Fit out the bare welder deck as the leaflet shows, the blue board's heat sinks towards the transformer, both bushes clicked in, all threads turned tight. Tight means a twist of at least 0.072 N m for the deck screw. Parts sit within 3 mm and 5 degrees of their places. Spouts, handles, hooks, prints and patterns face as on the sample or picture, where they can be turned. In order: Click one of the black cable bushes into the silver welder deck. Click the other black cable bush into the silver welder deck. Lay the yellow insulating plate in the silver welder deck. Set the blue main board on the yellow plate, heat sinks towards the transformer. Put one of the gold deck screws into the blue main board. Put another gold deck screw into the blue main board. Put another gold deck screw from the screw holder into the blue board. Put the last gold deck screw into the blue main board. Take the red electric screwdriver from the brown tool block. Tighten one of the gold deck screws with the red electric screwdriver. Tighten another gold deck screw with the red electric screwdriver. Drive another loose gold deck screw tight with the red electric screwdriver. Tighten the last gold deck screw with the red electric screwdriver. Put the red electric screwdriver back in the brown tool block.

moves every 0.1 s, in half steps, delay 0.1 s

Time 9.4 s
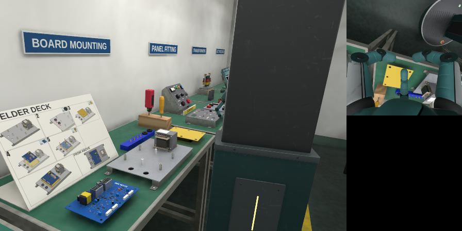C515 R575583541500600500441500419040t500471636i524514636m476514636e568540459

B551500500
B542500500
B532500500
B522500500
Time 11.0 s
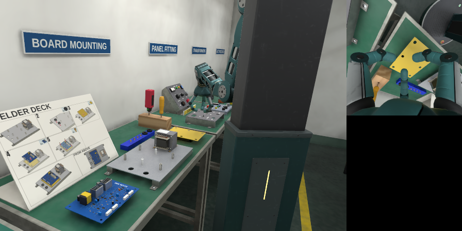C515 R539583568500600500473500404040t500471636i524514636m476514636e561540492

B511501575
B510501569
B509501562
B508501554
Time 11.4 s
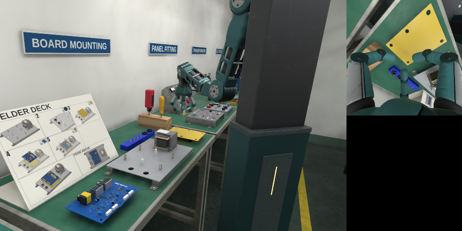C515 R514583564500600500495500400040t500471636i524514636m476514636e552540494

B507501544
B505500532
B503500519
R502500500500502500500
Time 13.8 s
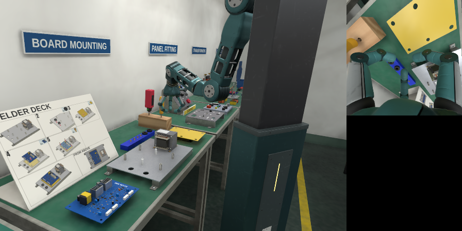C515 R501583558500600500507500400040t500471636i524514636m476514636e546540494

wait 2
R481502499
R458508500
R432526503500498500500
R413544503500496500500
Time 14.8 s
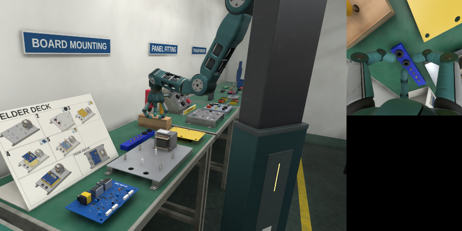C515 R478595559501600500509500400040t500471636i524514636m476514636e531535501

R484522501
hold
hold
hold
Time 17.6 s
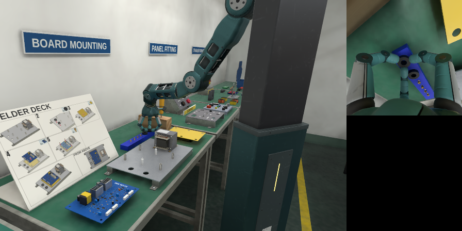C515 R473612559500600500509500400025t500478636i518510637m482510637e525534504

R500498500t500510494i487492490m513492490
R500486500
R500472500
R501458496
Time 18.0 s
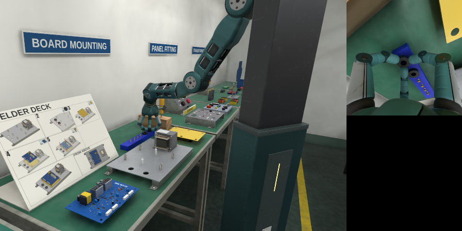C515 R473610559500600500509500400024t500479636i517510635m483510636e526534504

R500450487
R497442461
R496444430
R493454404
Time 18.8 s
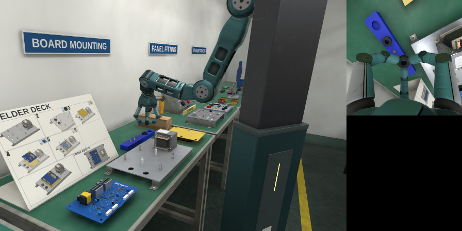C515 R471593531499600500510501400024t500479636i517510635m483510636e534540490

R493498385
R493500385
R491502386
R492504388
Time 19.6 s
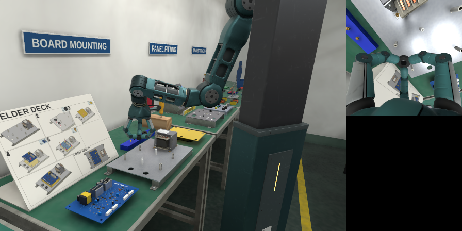C515 R468594482500600501509501400024t500479636i517510635m483510636e536541476

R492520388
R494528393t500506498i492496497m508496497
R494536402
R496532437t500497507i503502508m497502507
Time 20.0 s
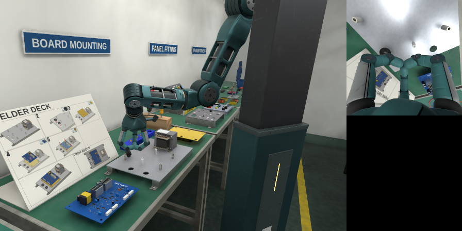C515 R467599458500600501509501400001t500490630i507504630m493504630e530539468

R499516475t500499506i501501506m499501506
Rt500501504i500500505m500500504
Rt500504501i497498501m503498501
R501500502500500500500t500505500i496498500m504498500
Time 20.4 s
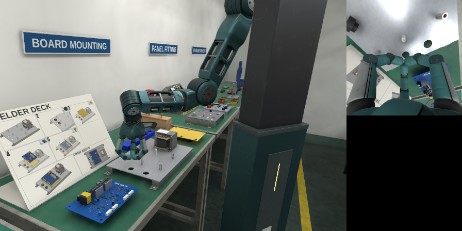C515 R467602453500600500509500400003t500489636i508505637m492505637e527537464

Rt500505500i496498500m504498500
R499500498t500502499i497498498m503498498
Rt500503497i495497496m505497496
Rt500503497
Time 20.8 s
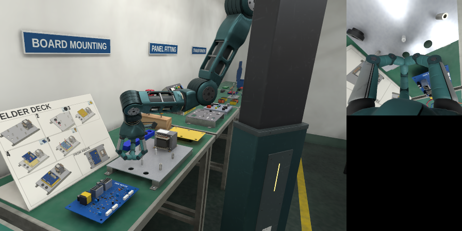C515 R467602453500600500509500400000t500492637i507504638m493504638e527537464

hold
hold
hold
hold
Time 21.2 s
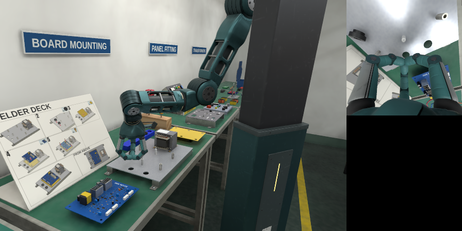C515 R467602453500600500509500400000t500492637i507504638m493504638e527537464

hold
R499498519m504497497
R497494538t500495499i502501498m498501498
R496494557t500486500i512507499m488507499
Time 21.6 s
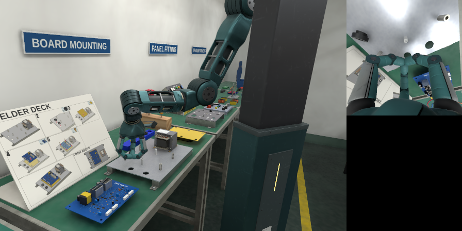C515 R466602455500600500510500400000t500492637i507504638m493504638e528537464

R495494568t500481500i517510499m483510499
R494496573500498500500
R496498572
R494502571
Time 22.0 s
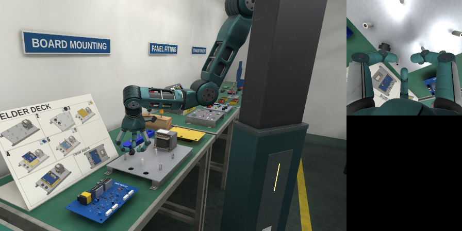C515 R465601469500600500510500401036t500473636i522513636m477513636e530539470

R493508569t500499500
R499520552
R504528534
R509524518
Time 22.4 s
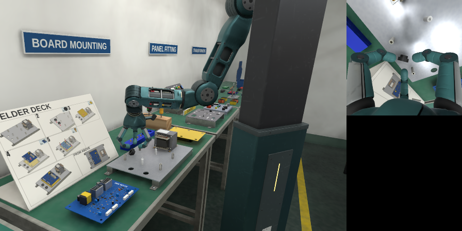C515 R465603482500600500510500401040t500472636i524514636m475514636e531540475

R513514509
R516506506
R516500506500498500500
R514498504
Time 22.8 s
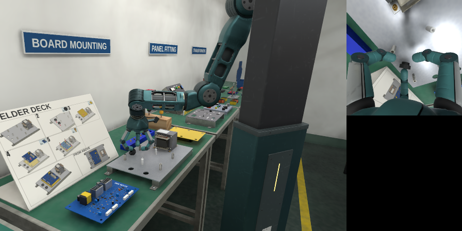C515 R467606484500600500510500401039t500472636i524514636m475514636e534541476

R514500504
R505500503
R495496497t500498501
R488494487
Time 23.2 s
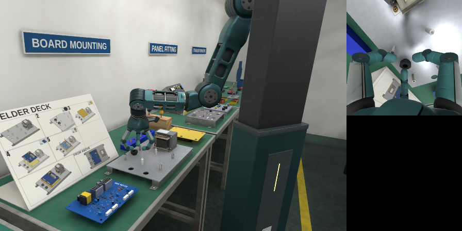C515 R467606484500600500512500401039t500473636i524514636m475514636e535541476

R484494480
R487498483
hold
hold
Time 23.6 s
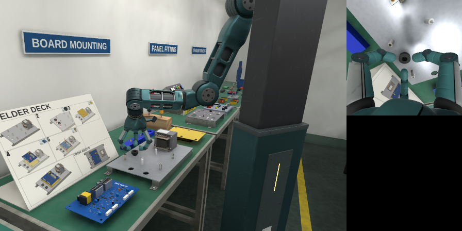C515 R465605481500600500511500401040t500471637i524514636m475514636e532540475

hold
hold
hold
R500508500
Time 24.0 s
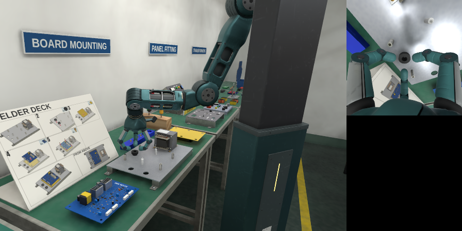C515 R465605481500600500511500401040t500471637i524514636m475514636e532540474

R499518498
R500520500
R500516500
R500510500
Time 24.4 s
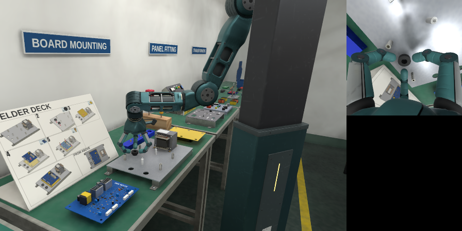C515 R465608481500600500511500401040t500471637i524514636m475514636e531540474

hold
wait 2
Rt500506500i496498500m504498500
hold
Ri496498500m504498500
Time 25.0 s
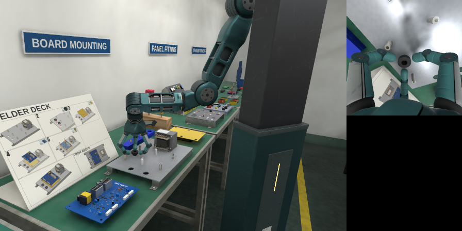C515 R465609481500600500511500401038t500473637i523513636m476514636e531540474

Rt500503500i496498500m504498500
Rt500503500i496498500m504498500
Rt500503500i496498500m504498500
Rt500501500i500500501m501500500
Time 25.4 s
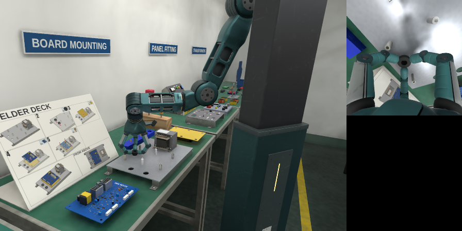C515 R465609481500600500511500401027t500479637i519511636m481511636e531540474

Rt500502497i495497496m505497496
Rt500507494i489494492m510494492
Rt500510493i486492489m514492490
R500496500i487492491
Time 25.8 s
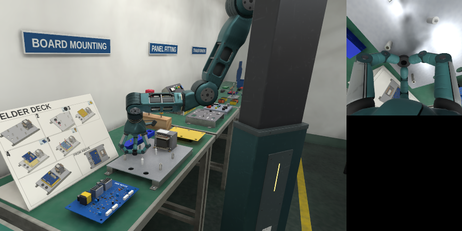C515 R465609481500600500511500401024t500479636i517510635m482510635e531540474

R500488500
R500488500
hold
hold
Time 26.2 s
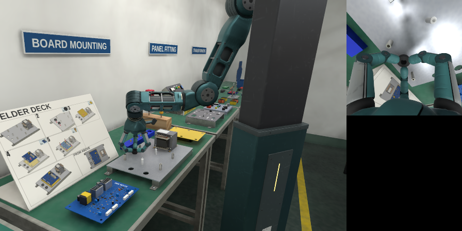C515 R465607481500600500511500401023t500479636i517510635m483510635e531540474

hold
R500482487
R502464470
R502464437500502500500
R504478407
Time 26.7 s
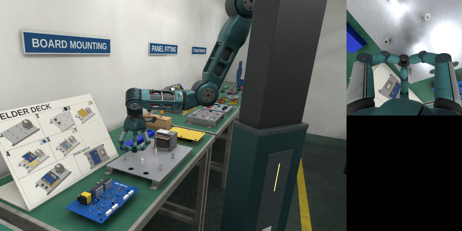C515 R465604478500600500511500401023t500479636i517510635m483510635e531540474

R503492391500502500500
R504506394
R502518422
R501526454
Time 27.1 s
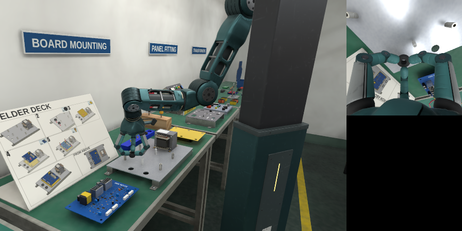C515 R466601457500600501510501400023t500479636i517510636m483510635e528538465

R501520481
hold
hold
hold
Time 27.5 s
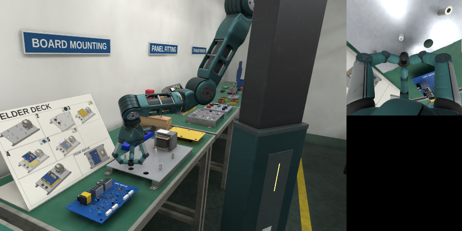C515 R466605451500600500510500400023t500479636i517510636m483510635e526536462

R499512498t500515490i481488485m519488485
R501524496t500518487i478486480m522486480
R501524498i477486480m523486480
R500518500i477486479
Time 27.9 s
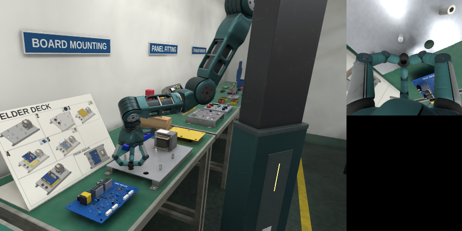C515 R466608450500600500510500400023t500480636i517510636m483510636e525536462

R498516501t500518486i477486479m523486479
R500516500i477486479m523486479
R500520500
R500524500
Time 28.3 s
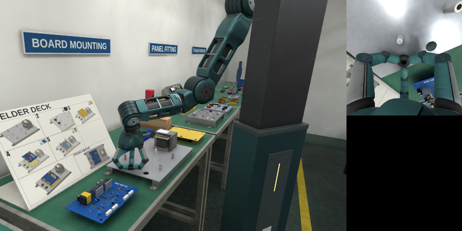C515 R466610450500600500510500400023t500480636i517510636m483510636e524535461

R500528500
R500532500
R500530500
R500528500
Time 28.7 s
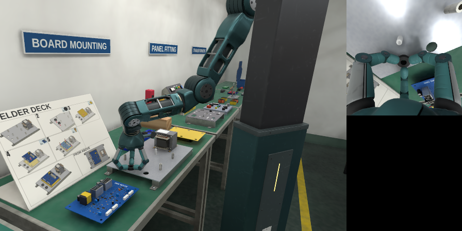C515 R466611450499600500510500400024t500479634i517510634m482510634e524535461

R500520500
R500510500
R500502500
R500498500
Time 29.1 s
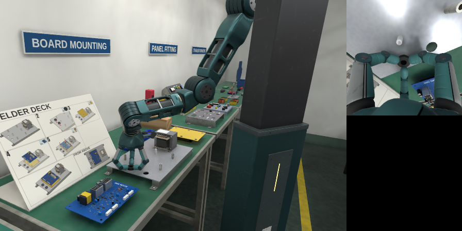C515 R466611450499600500510500400024t500479635i517510635m482510635e524535461

R500496500
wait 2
R500500500t500514491i481489485m519489485
Rt500505497i493496496m507496496
Rt500499500i500500501m499500500
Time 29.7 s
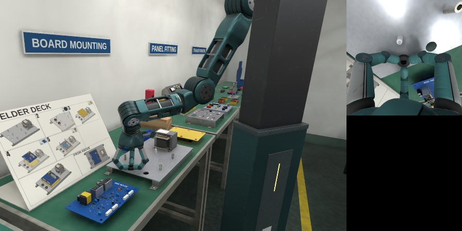C515 R466610450500600500510500400023t500480636i517510636m483510636e525535462

Rt500498500i501501500
R500498500t500498500i502501500m498501500
R500492500t500497500i503502500m497502500
R501476502t500494500i506503500m494503500
R500460508i506503500
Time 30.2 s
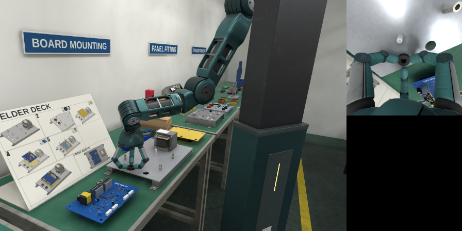C515 R466609450500600500510500400029t500476636i519511636m480511636e525536462

R500448529t500496501m496502501
R502444556t500499501
R503454580
R503466595
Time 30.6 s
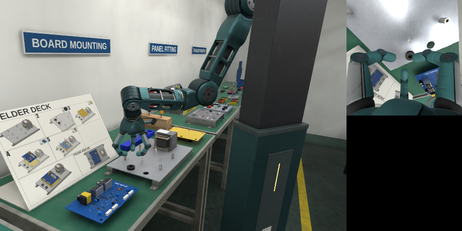C515 R466598458500600500510500400039t500472637i524514636m476514636e528538465

R503476603
R502482606
R500490606
R500494606
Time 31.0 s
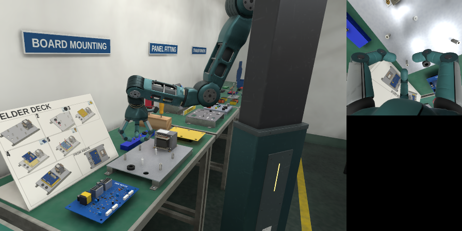C515 R467593481500600499510499400039t500472637i524514636m476514637e533540474

R502496606
R503496608
R503498608
R500502606
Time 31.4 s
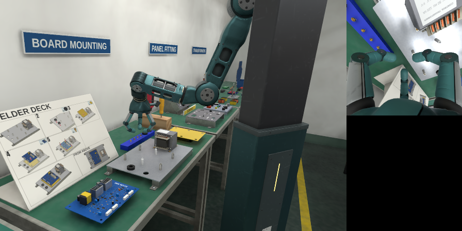C515 R467592504500600499510499400039t500472637i524514636m476514637e534541480

R500506606
R502508606
R502512606
R501518604
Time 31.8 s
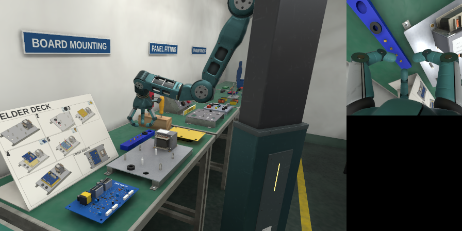C515 R467594526500600499510499400039t500472637i524514636m476514637e532540487

R503532595
R502542585
R500544556
R500540527
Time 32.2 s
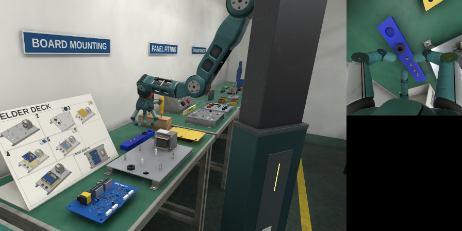C515 R468601546500600499510499400039t500472637i524514636m476514637e527537496

R500526506
R500508500
hold
hold
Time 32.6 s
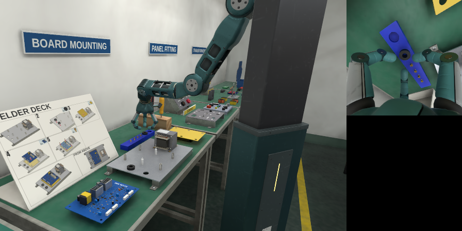C515 R468605548500600500510500400039t500472637i524514636m476514637e526535498

R502516499
R504532499
R502534499
R500526500
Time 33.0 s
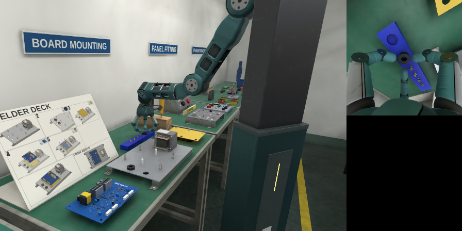C515 R468609548500600500510500400039t500472637i524514636m476514637e525535499

R500516500
hold
hold
hold
Rt500506500i496498501m504497500
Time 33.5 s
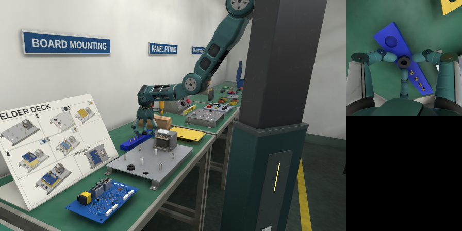C515 R468612548500600500510500400039t500472637i524514636m476514637e524535499

hold
Rt500505500i496498500m505497500
Rt500503500i495497500m505497500
Rt500502500i495497500m505497500
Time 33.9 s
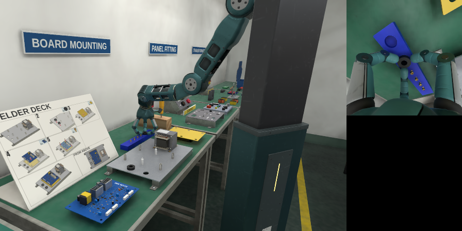C515 R468612548500600500510500400029t500478637i520512637m480511637e525535499

Rt500503500i498499500m502499500
Rt500501498i497498497m503498497
Rt500505495i491495493m509495493
Rt500509494i486492490m514492490
Rt500509494m514492490
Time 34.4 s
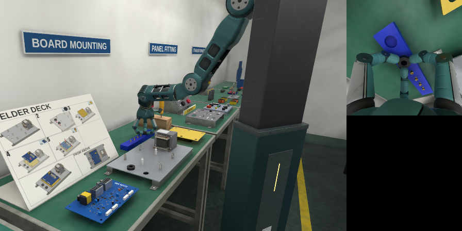C515 R468612548500600500510500400024t500479636i518510636m483510636e525535499

R500492500t500509495
R500478500
R502464499
R501452498
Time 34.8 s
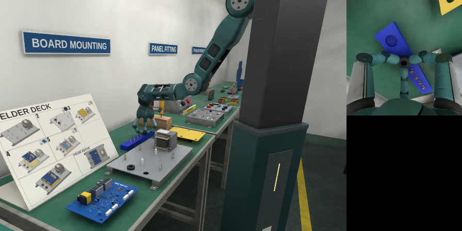C515 R468610548500600500510500400024t500480636i518510635m483510636e525535499

R501438483
R503424462
R508428435500502500500
R511442411
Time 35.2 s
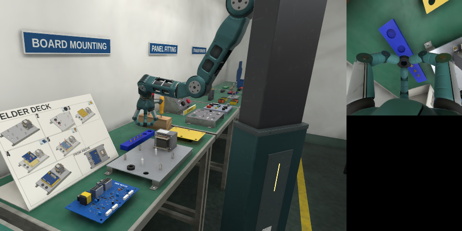C515 R469597544500600500510500400024t500480636i518510635m483510636e529537495

R513462396
R513478388
R514490385498502499500
R515498387
